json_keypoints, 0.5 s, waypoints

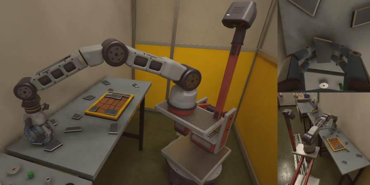R 1005 -260 21, 0 0 -100, -71 70 0, 40, tips 19 -28 146, 18 28 146, -18 28 146, -18 -27 146. Base. Camera 1051 476 546, -59 -68 -43, -76 65 2
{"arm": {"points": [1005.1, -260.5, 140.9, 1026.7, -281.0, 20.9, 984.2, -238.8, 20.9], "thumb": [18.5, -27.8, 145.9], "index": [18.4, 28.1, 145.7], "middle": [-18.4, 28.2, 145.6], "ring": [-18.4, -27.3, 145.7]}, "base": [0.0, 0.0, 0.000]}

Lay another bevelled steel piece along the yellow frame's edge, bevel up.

{"arm": {"points": [943.6, -284.9, 183.2, 950.7, -303.8, 62.8, 937.6, -260.7, 63.7], "thumb": [18.5, -15.0, 142.3], "index": [18.4, 9.8, 140.9], "middle": [-18.4, 9.8, 140.1], "ring": [-18.4, -8.5, 140.1]}}
